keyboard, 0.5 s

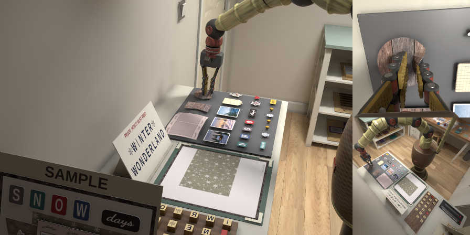R 166 690 1629, -4 100 1, 95 4 -31, 13. Base. Camera 729, 2 45 89, 100 -4 0

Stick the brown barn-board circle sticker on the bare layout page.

> d2 r1 x13
